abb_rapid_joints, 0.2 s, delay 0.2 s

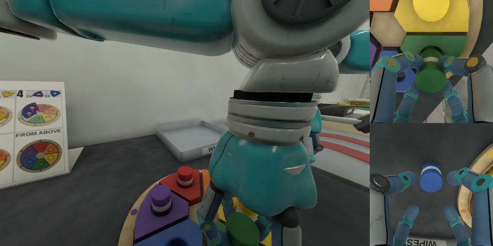R joints 64 63 -59 119 84 -92 -10, 402 -248 87, 0 0 -100, 22 98 0, 53, tips 0 -33 123, 34 0 123, 0 34 123, -33 0 123. L joints 99 9 -84 102 -89 78 29, 270 -79 79, 0 1 -100, 11 -99 -1, 30, tips 0 21 122, 22 0 123, 0 -22 122, -21 0 123. Torso joints 402. Base. Camera 170 -6 242, 96 -6 -27, -7 -100 0
T_ROB_R: MoveAbsJ [63.6,62.6,-58.7,118.7,83.6,-92.1,-9.7], vmax, fine, tool0;
T_ROB_R: g_MoveTo 53.5;
T_ROB_R: Set_thumb [0.0,-33.3,123.3];
T_ROB_R: Set_index [33.6,0.0,122.9];
T_ROB_R: Set_middle [0.0,33.5,123.2];
T_ROB_R: Set_ring [-33.1,0.0,123.3];
T_ROB_L: MoveAbsJ [98.8,8.7,-83.9,102.5,-89.0,78.3,29.0], vmax, fine, tool0;
T_ROB_L: g_MoveTo 29.5;
T_ROB_L: Set_thumb [0.0,21.2,122.4];
T_ROB_L: Set_index [21.9,0.0,122.5];
T_ROB_L: Set_middle [0.0,-21.7,122.5];
T_ROB_L: Set_ring [-20.8,0.0,122.8];
Set_torso [402.2];
Set_base [0.0,0.0,0.0];

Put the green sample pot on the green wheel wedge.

T_ROB_R: g_MoveTo 53.2;
T_ROB_R: Set_thumb [0.0,-32.7,122.6];
T_ROB_R: Set_index [33.7,0.0,122.8];
T_ROB_R: Set_middle [0.0,33.6,123.5];
T_ROB_R: Set_ring [-33.0,0.0,122.8];
T_ROB_L: MoveAbsJ [98.6,8.5,-84.2,102.6,-89.3,78.1,29.3], vmax, fine, tool0;
T_ROB_L: g_MoveTo 14.1;
T_ROB_L: Set_thumb [0.0,16.0,120.4];
T_ROB_L: Set_index [13.8,0.0,119.5];
T_ROB_L: Set_middle [2.0,-14.8,119.7];
T_ROB_L: Set_ring [-12.6,0.0,119.6];
